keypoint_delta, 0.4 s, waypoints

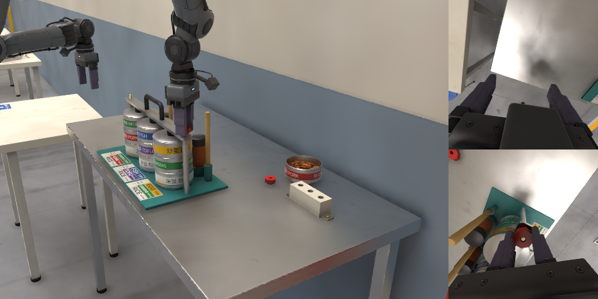R -103 380 1078, -1 100 0, -35 0 -94, 31. L -529 403 1671, 0 100 0, 66 0 -75, 94. Base. Camera 583, 0 38 93, 100 0 0

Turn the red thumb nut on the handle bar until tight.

R499499500503500459500500538 L500500500 B500500500
